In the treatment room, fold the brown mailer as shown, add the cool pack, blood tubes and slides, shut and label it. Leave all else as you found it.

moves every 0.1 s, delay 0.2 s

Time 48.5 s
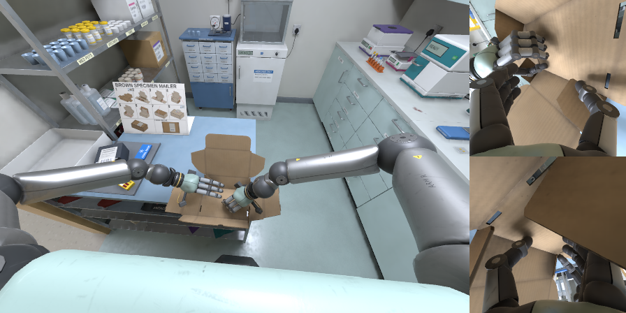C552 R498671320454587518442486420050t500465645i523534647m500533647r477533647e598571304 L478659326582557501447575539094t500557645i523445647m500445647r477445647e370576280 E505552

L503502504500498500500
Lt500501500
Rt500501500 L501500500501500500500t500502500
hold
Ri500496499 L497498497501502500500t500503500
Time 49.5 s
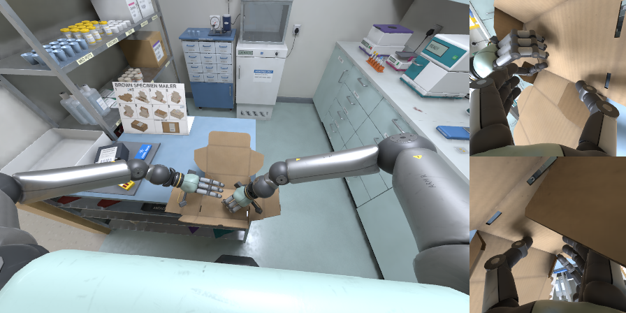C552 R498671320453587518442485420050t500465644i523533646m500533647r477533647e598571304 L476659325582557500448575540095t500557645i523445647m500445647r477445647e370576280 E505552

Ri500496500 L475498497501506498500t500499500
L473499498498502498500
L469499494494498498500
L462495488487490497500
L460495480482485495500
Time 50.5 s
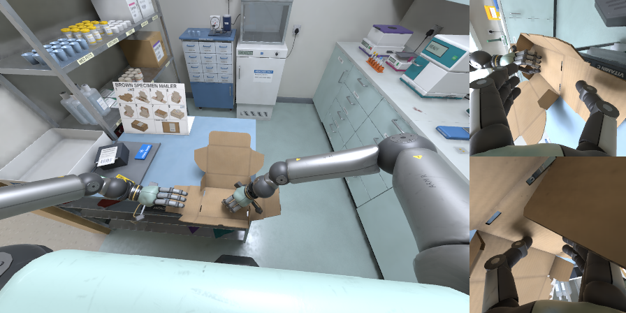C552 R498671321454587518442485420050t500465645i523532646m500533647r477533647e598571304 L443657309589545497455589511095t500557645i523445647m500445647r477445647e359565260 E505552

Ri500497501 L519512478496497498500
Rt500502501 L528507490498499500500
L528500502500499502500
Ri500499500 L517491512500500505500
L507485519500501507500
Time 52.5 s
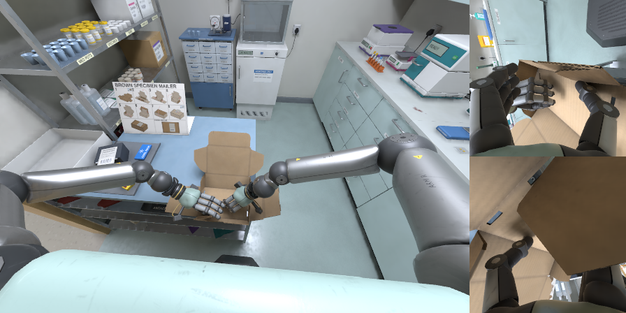C552 R498671320454587518442485420049t500466645i523533646m500533647r477533647e598571304 L479661302578556472447583519094t500556645i523445647m500445647r477445647e372577282 E505552

Lt500501501
hold
Ri500501501
L499499501499499500500t500505500i500497500m500497500r500497500
Rt500499501 L493491510499496500500t500509500i500493500m500494500r500494500
L487484518499492499500t500514499i500490500m500491500r500490500
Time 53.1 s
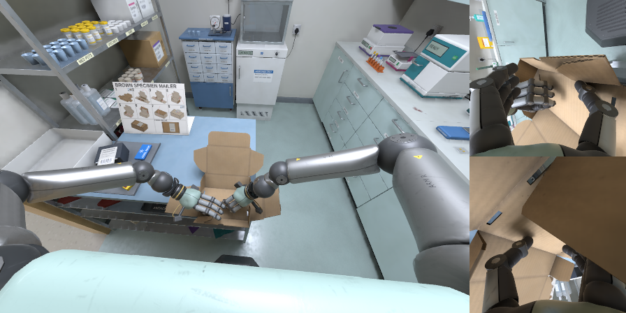C552 R498671320454587518442485420049t500466645i523532646m500533647r477533647e598571304 L479661302578557472447582520093t500556645i523445647m500445647r477445647e372577282 E505552

L482483519500490499500t500518498i500489500m500489500r500489500
Rt500498502 L479486514500490500500t500513499i500489500m500489500r500489500
L479491509500491500500t500511498i500489498m500488498r500489498
Ri500502501 L480495505500491500500t500507498i500489497m500489497r500489497
L479497504497491499500t500510496i500489495m500489495r500488495
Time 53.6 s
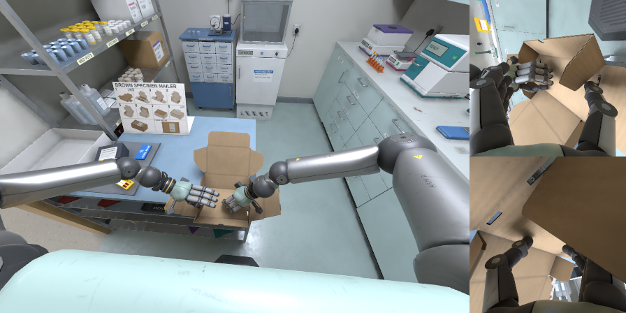C552 R498671320453587518442485420049t500466645i523532647m500533647r477533647e598571304 L471655310581556483445583511126t500574644i523430647m500430647r477430647e367572276 E505552

Rt500498501 L475497506493490499500t500512493i500488493m500488493r500488493
L470496513485488498500i500491494r500491494
L466497518479487497500m500494496
L465497521476487497500e501497505
Ri500503501 L468499521475488498500
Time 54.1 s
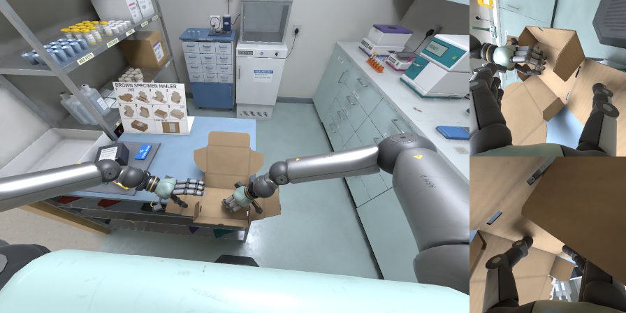C552 R498671321454587518442485420049t500466645i523532647m500533647r477533647e598571304 L457653315585552490447584487126t500586639i523415640m500415640r477415640e362568268 E505552

L478501518474489499500
L487505514474490501500
L492507512474491502500
Rt500497501i500504500 L495509510474491502500
L496511508474492503500
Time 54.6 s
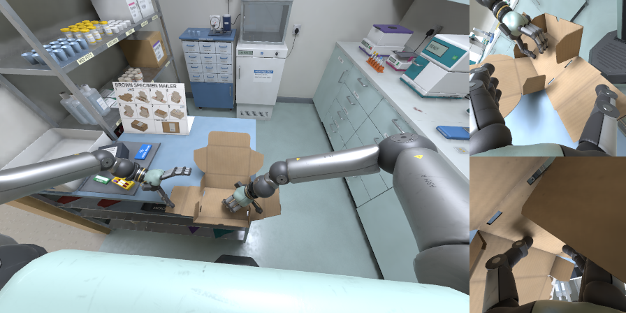C552 R498671320454587518442485420049t500466645i523532647m500533647r477533647e598571304 L443653325588545485456567440126t500589637i523413639m500413639r477413639e364569272 E505552

L495513507474492503500
Rt500497501 L494514506474492503500
L494516504474493504500
Rt500497501 L494517503474493505500
Ri500501501 L495516501477494504500
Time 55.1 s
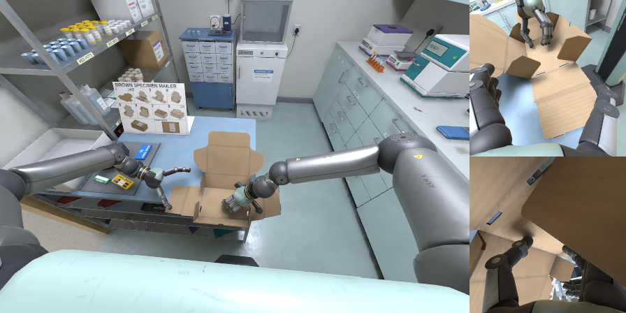C552 R498671320454587518442486420049t500466645i523534646m500533647r477533647e598571304 L440660329589540477465526410126t500589637i523413639m500413639r477413639e372576282 E505552

L497509499487497502500
hold
Ri500500501
Rt500497501
hold
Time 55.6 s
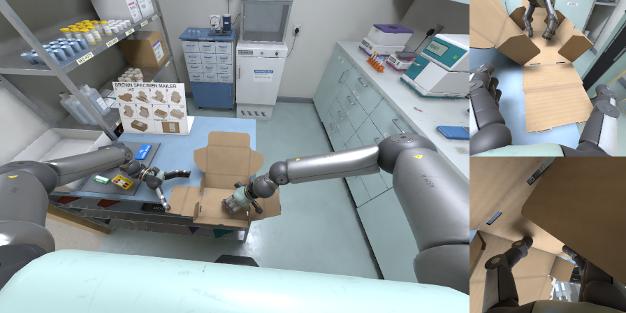C552 R498671320454587518442485420049t500466645i523534647m500533647r477533647e598571304 L438666329589537473471500404126t500589637i523413639m500413639r477413639e380581291 E505552

hold
L502499500
hold
L502499499
Rt500498502
hold
Ri500499500 L501500500
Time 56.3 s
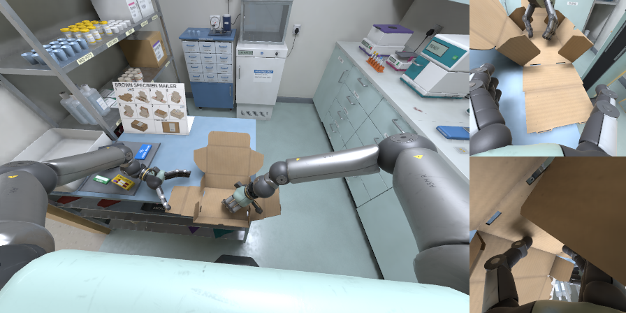C552 R498671320453587517442485420050t500465645i523534647m500533647r477533647e598571304 L438666329589537473470500404126t500589637i523413639m500413639r477413639e379580291 E505552

Ri500499500 L509505510500501500500
L521511525500503500500
L532511525500504501500
L536508514500504501500
L535505501500504500500
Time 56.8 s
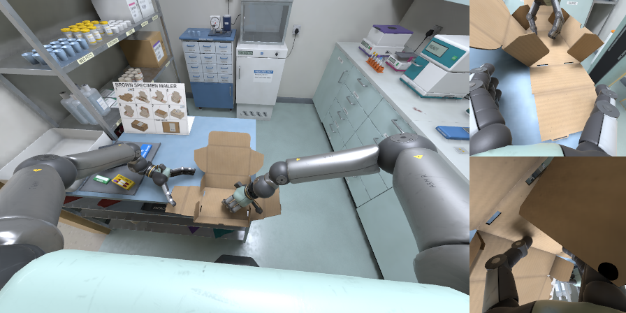C552 R498671320454587518442485420050t500465645i523533647m500533647r477533647e598571304 L444669336588537470468500405126t500589637i523413639m500413639r477413639e387583297 E505552

L532503494500503500500
L523502487502501500500
Rt500497501 L510503480503499499500e479504480
L501503476504498498500e473503475
Ri500498499 L499502475505498498500
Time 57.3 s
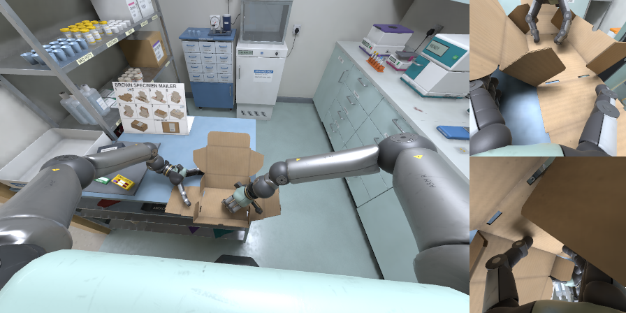C552 R498671320454587518442485420049t500466645i523534647m500533647r477533647e598571304 L459671334586538466463502407126t500589637i523413638m500413639r477413638e393587300 E505552

L500503476505497499500
L502503478505496499500
L505504482505492499500
Ri500499500 L509504488506488499500
L511503492504485499500i500503502
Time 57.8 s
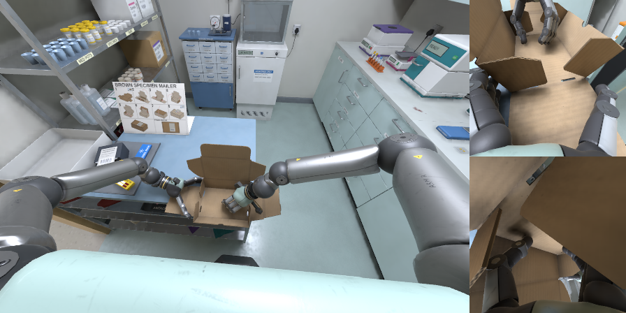C552 R498671320454587518442486420050t500465645i523533646m500533647r477533647e598571304 L460673323589538474468510406126t500589637i523411637m500413639r477413638e379589285 E505552

L512502495502484499500
Ri500499501 L511498497498486500500i500504503
L508494498492491500500i500505503
Ri500500501 L505490499488496500500i500506504
L503488500485499501500t500499501i500506504
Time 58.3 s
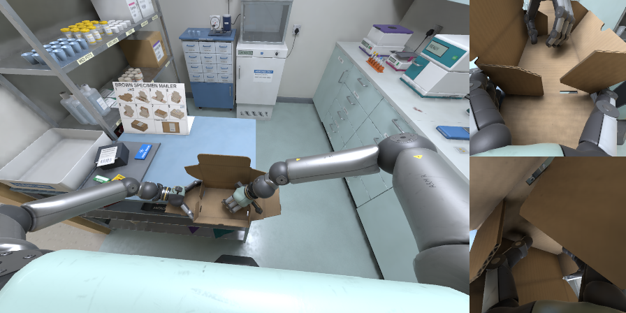C552 R498671320454587518442486420050t500465645i523532646m500533647r477533647e598571304 L464673320593538500495512401126t500589636i523410637m500413639r477413638e371591268 E505552

L502490501488500501500t500498501i500506503
hold
Ri500501501 L502498500498501500500
Lt500498501
L502499500i500502501
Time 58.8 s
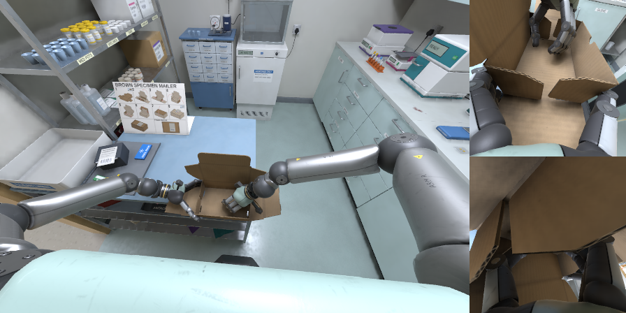C552 R498671320454587518442485420050t500465645i523532646m500533647r477533647e598571304 L465669320592538495497495400126t500589636i523415639m500413639r477413638e370590269 E505552

Rt500499501i500500501m500499500r500499500 Li500501501
R502506495t500501500i500499500
R502498495t500510498i500495499m500494499r500494499 Li500500501
R502491494t500520495i500490498m500490498r500490498
R501484496t500524493i500488497m500488497r500488497
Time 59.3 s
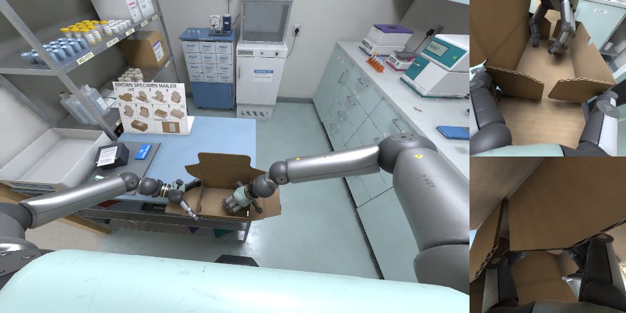C552 R498671320454587517442485420049t500465645i523532647m500532647r477532647e598571304 L465669320593537494496494400126t500588637i523414639m500413639r477413638e371590269 E505552

R504470496t500497502i500502501m500502501r500502501e507478501 Li500501500
R505469497t500489503e506479500 Lt500499501
R503483498e503489500
hold
Ri500501500m500501500r500501500
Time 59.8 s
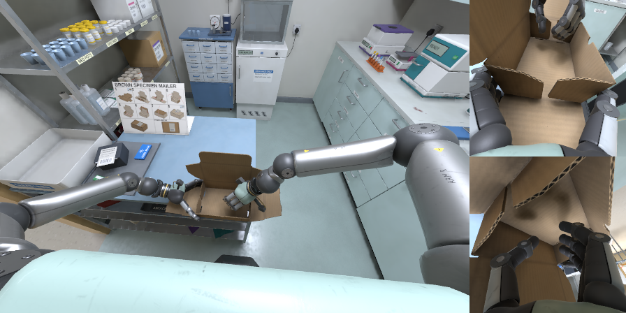C552 R499660318453587515442483421037t500474644i523528647m500528647r477528647e601564304 L465669319592538494496494400126t500588637i523414639m500413639r477413638e370590269 E505552

hold
R502493498
R503482498 Li500500499
R508468497499501501500
R516456494497504503500
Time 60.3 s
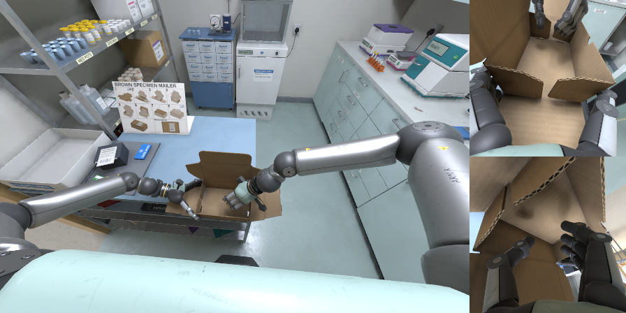C552 R499659317453587515442483421043t500469645i523530647m500530647r477530647e602563303 L465669319592538494496494400126t500588637i523414639m500413639r477413638e370589268 E505552

R528457492493509508500e543479472
R540468489487515515500e560492451 Li500500501
R547477487482518519500 Lt500499500
R550481487480518520500 Lt500499500
R549484487479517520500 Lt500501500
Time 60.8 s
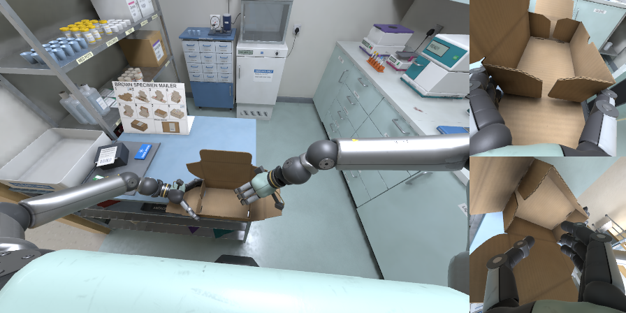C552 R511640314445583513435467432043t500469645i523530647m500530647r477530647e620554291 L465669319593537494496494400126t500588637i523413638m500413639r477413638e371589269 E505552

R549486489479516520500 Lt500501500
R550496493480515522500 Li500502502
R554509497482513524500
R556520500483511526500
R555527501483509527500 Li500503501
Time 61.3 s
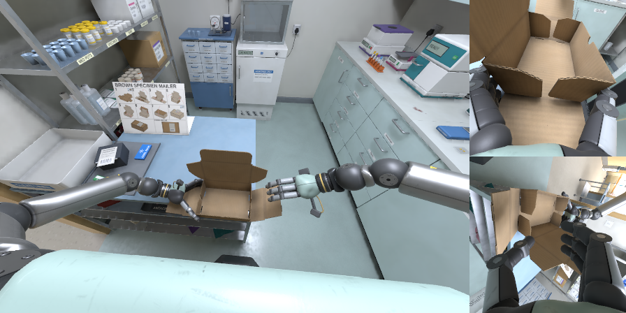C552 R539632309418556507444420478043t500469645i523530647m500530647r477530647e643557253 L465669320592538494496494400126t500589637i523412638m500413639r477413638e370590269 E505552

R539538500487505521500 Lt500499501
R515551499494502513500e489531527 Lt500498501
R496558499498501508500e484538532 Li500502501
R490559499500500505500e479545530
R491544498501500503500e482536519
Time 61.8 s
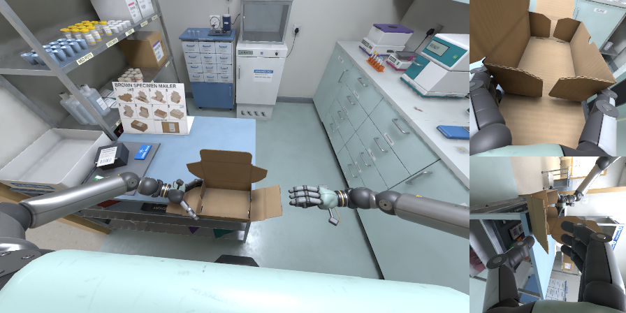C552 R558652310403525507475403502044t500468645i523530647m500530647r477530647e642567250 L465669320592538494496494400126t500589637i523413639m500413639r477413638e370590269 E505552

R495520499e491517508 Li500502501
R498503499
hold
hold
hold
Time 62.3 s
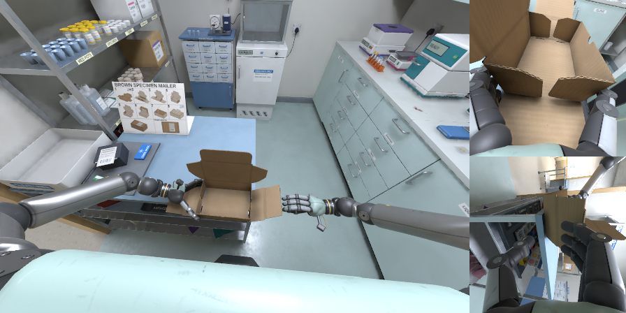C552 R555666310402521507480402501044t500468645i523530647m500530647r477530647e636581258 L465669320592538494496494400126t500589637i523413639m500413639r477413638e370590269 E505552

R483508500500501500500
R468514500
R465504500
R472488501 Lt500498500
R475479501
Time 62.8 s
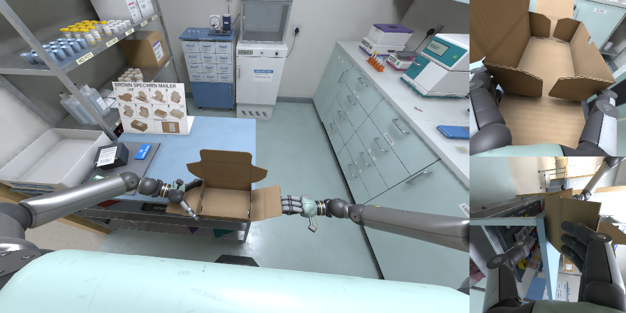C552 R547670310402520508480402502044t500468645i523530647m500530647r477530647e633584260 L465669320592538494496494400126t500589637i523413639m500413639r477413638e370590269 E505552

R476478501
R476481501 Lt500501499m500501501
R476485501e498496508 Lt500498501i500503501m500503501r500502501
R476486502 Lt500492505i500506503m500506503r500505503
R478488502500500499500r500501500 Lt500485508i500509504m500509504r500508504
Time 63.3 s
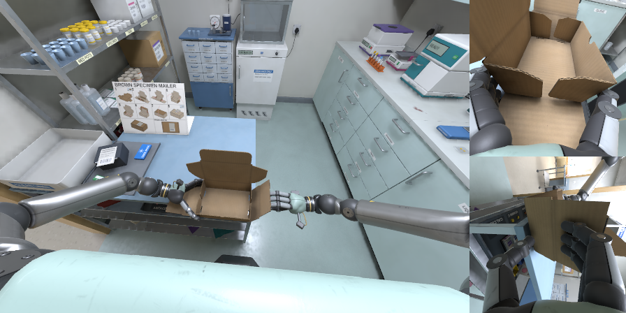C552 R535661311403521508479402502043t500468645i523530647m500530647r477529647e634582262 L465669320592538494496494400126t500588636i523413639m500413639r477413638e370590269 E505552

R479489501500500497500 Lt500484508i500509504m500509504r500509504
R480490500499500495500 Lt500488506r500506503
R483492500499500487500 Lt500497502i500502502m500504502r500502501
R488495500498500479500m500501500 Lt500501500i500500501m500502501r500499500
R490497500498500475500 Lt500503499i500499501m500501501
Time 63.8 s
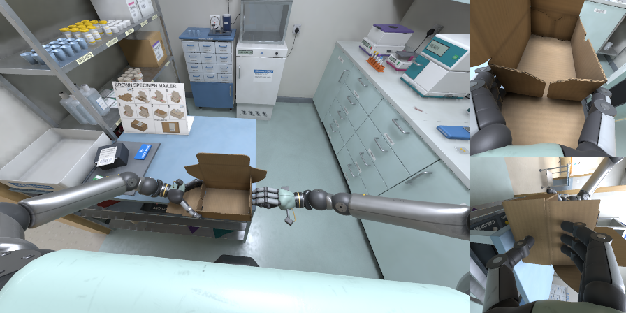C552 R522655312404527508473404503043t500468645i523530647m500529647r477530647e633581265 L465669320592538494496494400126t500579641i523420641m500419642r477420642e370589269 E505552

R490498499497499473500i500501500e492478525 Lt500505498i500499500m500500501r500498499
R490500500497499473500r500502500e486477533 Lt500503499i500501501m500502502r500500501
R491502500498499473500 Lt500502499
R492504499498500472500m500501500 Lm500503502
R492505499497500472500
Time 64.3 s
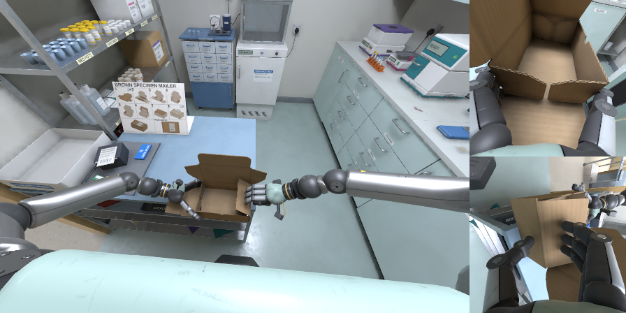C552 R518655312423563506437423506044t500468645i523530647m500530646r477529646e630569275 L465669320592538494496494400126t500584640i523417641m500418642r477418641e370589269 E505552

R493507500497500473500 Lm500502501
R494509500497500473500r500499500e442482550
R495512500498500473500e432484547
R495514500498500473500e427488541 Lm500501500
R496516499498500475500i500499500e428493532
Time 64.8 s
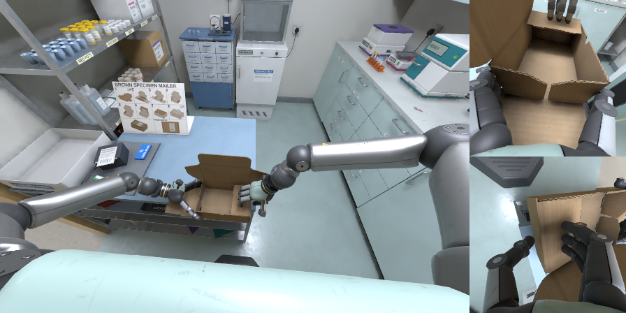C552 R515659312466594503406466508044t500468645i523530646m500530646r477531646e610560299 L465669320592538494496494400126t500585639i523418642m500419643r477418642e370590269 E505552

R498516499498500479500
R500511499499500487500
Rm500500501r500499501
hold
hold
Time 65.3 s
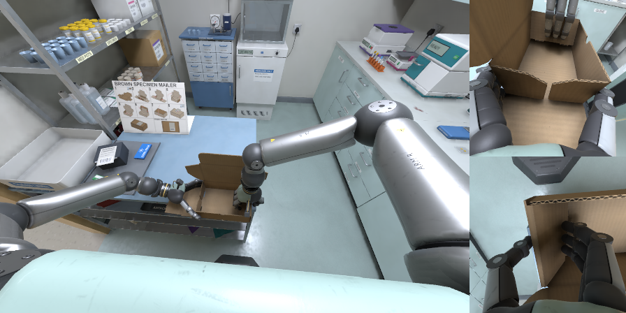C552 R514665313500600500400500508045t500468645i523530646m500531646r477530646e579556313 L466668319593537494496495400126t500585639i523418642m500419642r477418642e371589268 E505552

R502501498500500499500t500501500i500500501m500498500 L504498499
R502502498t500505500m500494499 L506497499500501500500i500501500
R503503499500500498500i500501500m500494499 Lt500501500i500499500m500499500r500499500
R504503499500500498500t500501500m500499499r500500499
R505503499499500498500t500510497i500493498m500494498r500493498
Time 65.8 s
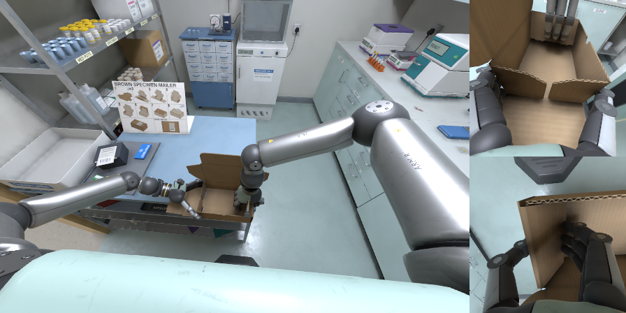C552 R514665312501600500400501508041t500470645i523531647m500529647r477530647e578557313 L467668319592538494495494400126t500585639i523418642m500419642r477418642e371589269 E505552

R505502499499500498500t500521493i500486497m500488497r500487497 Lt500499500i500501500m500501500r500501500
R504502498500500498500t500522492m500487497r500487497 Lr500501500
R503502498500500498500t500520492i500488497m500487497r500487497 Lt500498501m500502501
R502502498500500498500t500517494i500489498m500488498r500489498 Lt500498501i500502501m500502501
R502502499t500514495i500490498m500489498r500490498
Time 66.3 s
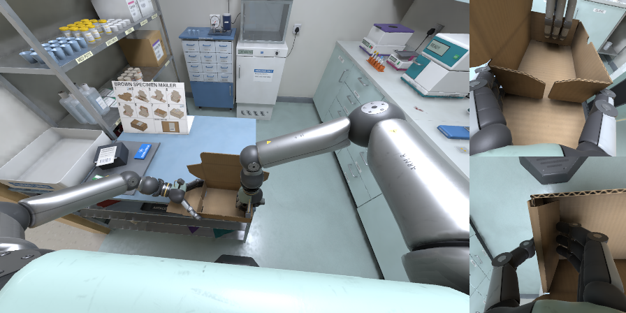C552 R516667312505600499400505508022t500481642i523522645m500521645r477521645e576557313 L466668319592538493495494400126t500587638i523417641m500418642r477418642e370589269 E505552

R502502499500500499500t500513495i500491498m500490498r500491498 Lt500497501m500503501
R502501499500500499500t500514495i500491498m500490498r500491498
R502501499501500502500t500514495i500492498m500491498r500492498 Lm500503501
R502501499501500506500t500515494i500491497m500490497 Lt500499501m500501501r500503501
R502501499501500509500t500516493i500489497m500489496r500490497 Lt500495503i500504502m500504502r500506502
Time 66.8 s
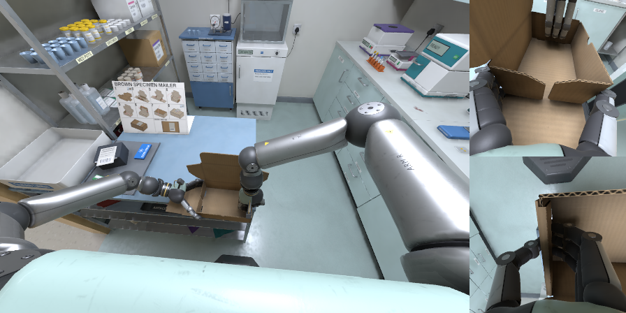C552 R518668312508600499401508508005t500490640i523513644m500512644r477512644e575558314 L466668319592538494495495400126t500586638i523417641m500418642r477417642e371589269 E505552

R502501499501500509500t500517492i500488496m500488495r500489496 Lt500489505i500507503m500507503r500508503
R502501499500500509500t500517492m500487495r500488496 Lt500486507i500508504m500509504r500508504
R501501499500500509500t500518492i500487495 Lt500489505i500506503m500507503
R501501499501500510500 Lt500493504r500507503
R501501499501500509500 Lt500495503i500504502m500505503r500506503
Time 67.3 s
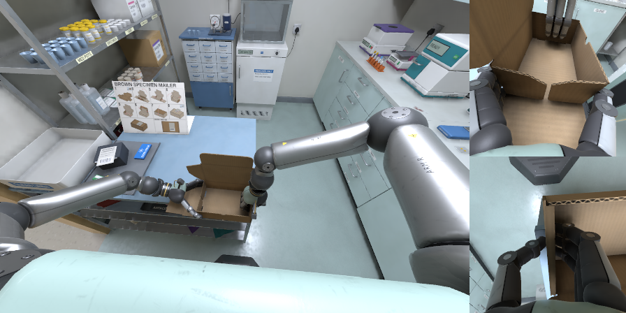C552 R518668312493600500401493508003t500491640i523512645m500512645r477512645e587559311 L466668320592538494495495400126t500582640i523420643m500420643r477420643e370589269 E505552

R500501499501500506500t500517492m500486494r500487494 Lt500497502i500502501m500502502r500504502
Lt500499500i500501500m500501500r500503501
Lt500501500i500499500m500501500r500502501
Lt500502499i500499499m500500499r500501500
R499501499500500499500t500516493i500486494 Lt500503499i500498499
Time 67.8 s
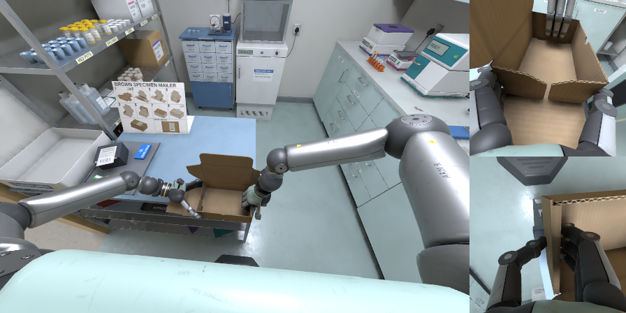C552 R518668312483599502402483508003t500492640i523513645m500512645r477512645e596561307 L466668320592538494495495400126t500583640i523420643m500420643r477420643e370589269 E505552

R498503499499500495500 Lt500502499r500500499
R498505499499500490500 Lm500499500
R498506499499500487500e459497514
R498508499499500485500 Lr500500501
R498510499499500485500t500519489i500488495m500488495r500488495 Lt500498501i500501501m500501501
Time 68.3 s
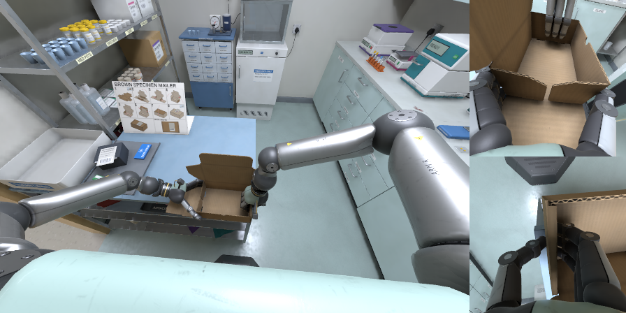C552 R518668312493600501401493508003t500491641i523512645m500512645r477512645e589560310 L466668320592538493495495400126t500587638i523417641m500418642r477419642e370590269 E505552

R499511499499500487500 Lr500502502
R500511499499501492500 Li500502501m500502501r500503502
hold
Lr500502501
hold
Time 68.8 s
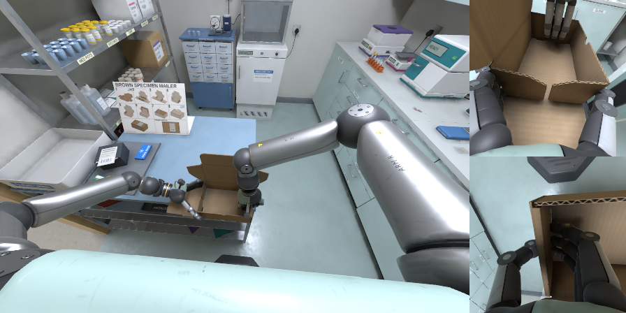C552 R518669313513599499401513509004t500489641i523510643m500510644r477510644e571559315 L467669320592538493495495400126t500586638i523418642m500419642r477419643e371590270 E505552

hold
R502512499499500498500
R501514499
R502514499500500498500 Lt500499500m500500501r500501500
R502513499 Lt500500501m500500501
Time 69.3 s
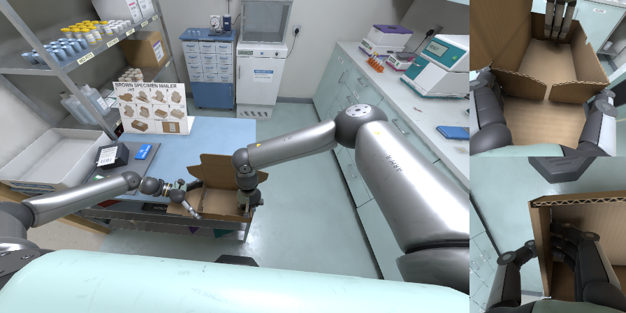C552 R518669313514599499401514508004t500489641i523510643m500510643r477510643e570559315 L467669320592538493495495400126t500586639i523418642m500419642r477419643e371590270 E505552

Lt500501500
Li500500501m500501500
Lt500499500
R502513499499500499500
R502515499499500498500
R502515498
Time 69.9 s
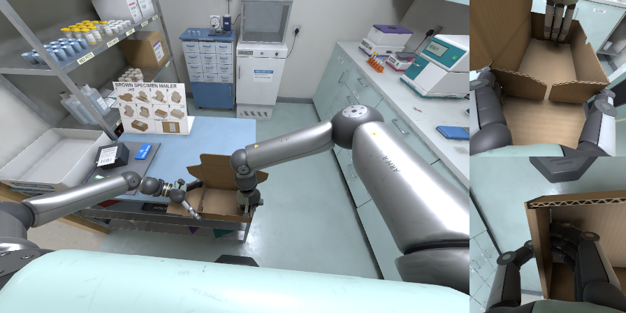C552 R518670313515599499402515509004t500488642i523510643m500510643r477509643e568560315 L467669320592538493495495400126t500587638i523417642m500419643r477419643e371590270 E505552

Li500502500
hold
hold
R503513498
R503515498
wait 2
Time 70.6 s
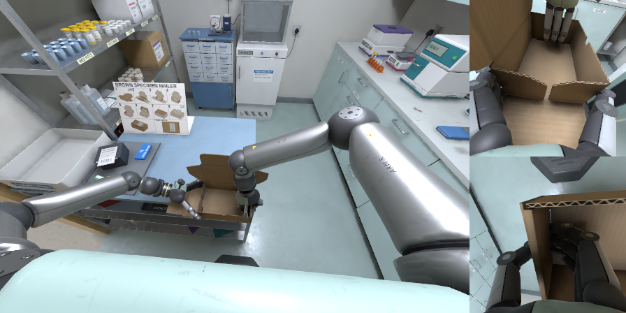C552 R518672313517599499402517508004t500488642i523509643m500509643r477509643e567561315 L467669320592538493495495400126t500587638i523418642m500419643r477419643e371590270 E505552

Lt500499501
hold
R502511498500500499500
R502514498499500495500
R502515498499500493500
R502514498499500494500
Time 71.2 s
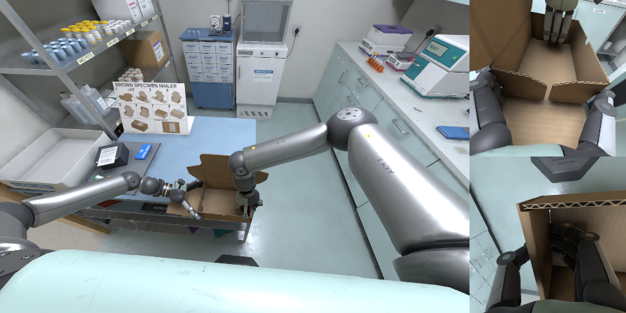C552 R518672313518598499402518508004t500488642i523509643m500509643r477509643e567562315 L467669320592538493495495400126t500587638i523418642m500419642r477419643e371590270 E505552

Lt500499500
R503512498
hold
R503511498t500518492i500494499m500494499r500494499
R503508498500500502500t500506498i500498500m500498500r500498500 Lt500498501i500501501m500501500
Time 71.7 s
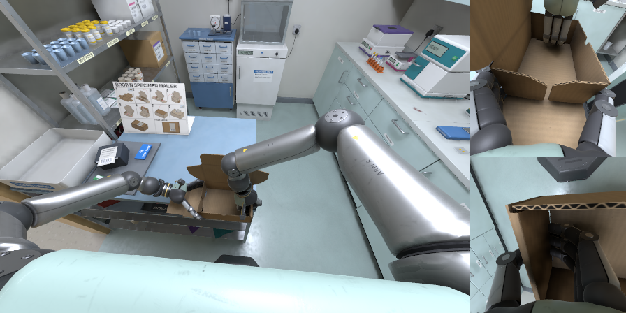C552 R518673313524597498403524508004t500487642i523509642m500508642r477508642e561563315 L467669320592538493495495400126t500586638i523418642m500419642r477419643e371590270 E505552

R502504498500500504500t500499500i500501500m500501500r500501500 Lt500496503i500503502m500502501r500503502
R502502498500500506500 Lt500495503m500503501
R503499498500500506500t500500499i500501500m500501500 Lr500504502
R502498498t500500499i500502500m500502500r500502500 Lt500497502i500501501r500502501
Rt500499499i500502500m500503500r500503500 Lt500498501m500500501
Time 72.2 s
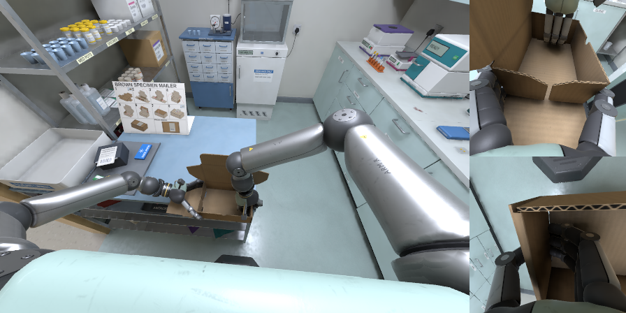C552 R517673312518598498402518508007t500485643i523510642m500509642r477509642e565562314 L467668319592538493495494400126t500585639i523419643m500420643r477420644e371590269 E505552

Ri500502500 Lt500499501r500501500
R500499499 Li500501500m500499500
Lt500499500m500501500
Li500500499r500500501
hold
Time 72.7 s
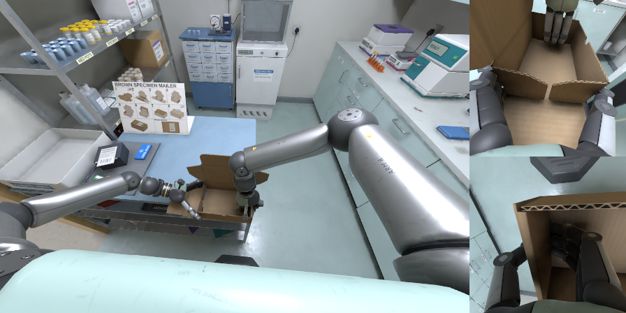C552 R517673312516599498402516508012t500483642i523512643m500512643r477512642e567562314 L467668319592538493495494400126t500586639i523419643m500420643r477420643e371590269 E505552

Rm500499500
R502500499 Lr500502500
Lt500500501i500500501
R502500498t500500501m500501501r500500501 Lr500501500
Lt500499501i500501501
hold
R501499499
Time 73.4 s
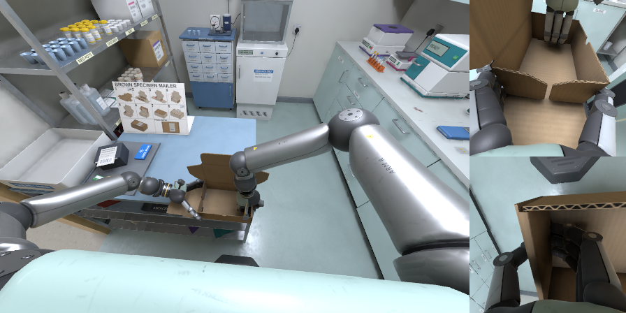C552 R518673312516599498402516508011t500483642i523512643m500512643r477512643e568562314 L467668319592538493495494400126t500587638i523418642m500420643r477420643e371590269 E505552

R502496500501500502500t500497500i500504501m500504500r500505500 Lt500499500
R503491500501500505500t500493501i500509502m500508502r500509502
R503483500501500507500t500492502i500510503m500510503r500510503e523488498 Li500501500
R502475500500500507500t500493502i500508503r500508503e521482498 Li500500499
R502470501500500505500i500505502m500505502r500505502e518478498 Li500499500
R501468501500500505500t500497501i500503501m500503501
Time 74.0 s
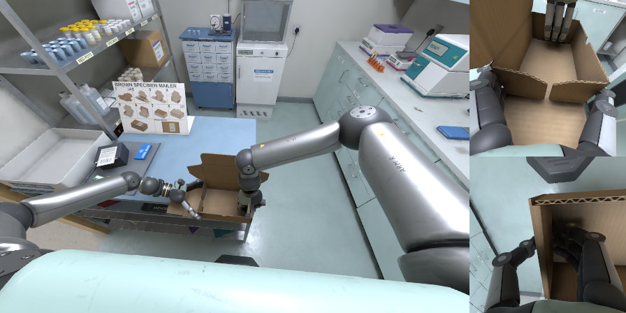C552 R518669312510599499401510508022t500479643i523519644m500519645r477519645e574559313 L467668319592538493495494400126t500586638i523419642m500420643r477420643e371590269 E505552

R503470501500500505500r500502500 Li500501501
R506473501501500504500
R511482501500500503500t500499500i500501500m500501500
R516493501
R515499500 Li500500499
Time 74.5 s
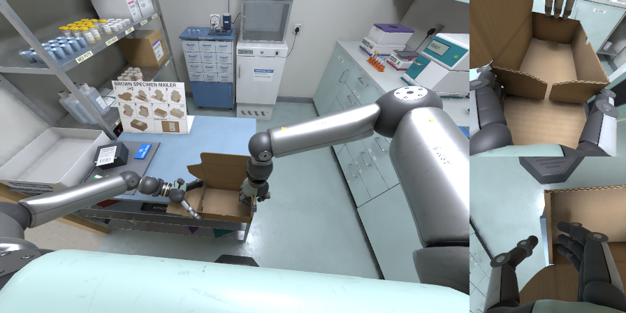C552 R520652313501600500400501508032t500474645i523524646m500524647r477524647e585548311 L467667319592538493495494400126t500586638i523418642m500420643r477420643e370589269 E505552

R508501499
hold
Li500500501
Lt500498502i500501502r500502501
R500501499 Lt500497502m500501501
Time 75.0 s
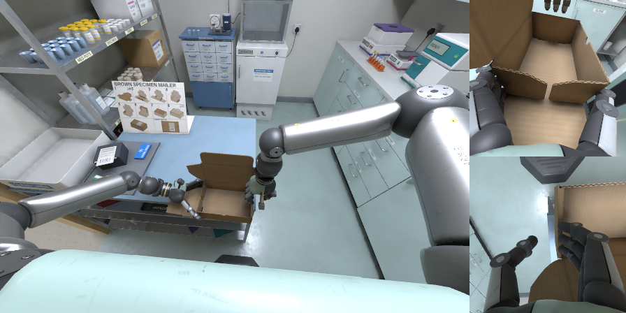C552 R524651314500600500400500508033t500474645i523525646m500525647r477525646e590547309 L466667319592538493495494400126t500586638i523419642m500420643r477420643e370589269 E505552

R499505499 Li500502501
R498507499 Lt500498501
R499507499
R500506499 Li500501500
R501506499
